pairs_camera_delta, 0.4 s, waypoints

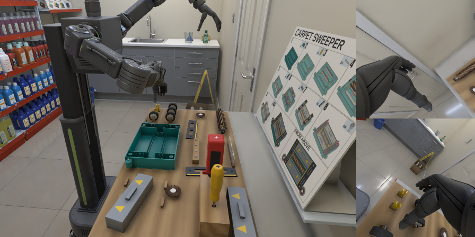R -107 -111 1205, -4 89 46, 15 -45 88, 81, tips 13 -10 103, 18 89 104, 3 90 105, -11 90 102, -24 88 86. L 153 -444 1154, -1 90 44, -100 -5 8, 81, tips 13 10 103, 18 -89 104, 3 -90 105, -11 -90 102, -24 -88 86. Base. Camera 548, 1 -90 -44

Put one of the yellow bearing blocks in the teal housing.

R: position x=-8 y=+1 z=+5 rotation rx=-1.3 ry=-2.7 rz=-2.6 thumb thumb_x=+0 thumb_y=+0 thumb_z=+0 | L: position x=+0 y=+0 z=+0 | base forward=+0 left=+0 turn_left=+0.0
